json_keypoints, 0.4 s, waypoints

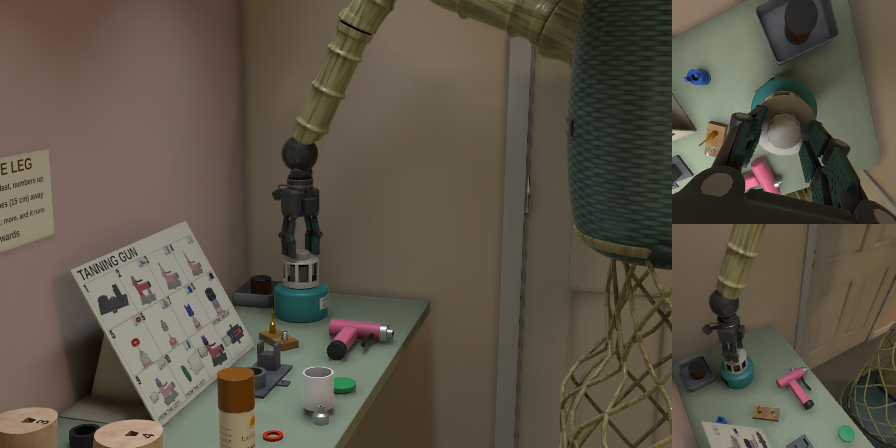R 736 -506 171, 0 0 -100, -77 -63 0, 54. Camera 471 1517 658, 9 -97 -21, -100 -9 0
{"arm": {"points": [735.9, -505.4, 290.9, 764.7, -482.1, 170.9, 707.6, -529.0, 170.9]}}

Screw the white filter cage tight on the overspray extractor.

{"arm": {"points": [735.9, -505.5, 289.4, 737.3, -468.5, 169.5, 735.0, -542.3, 169.4]}}
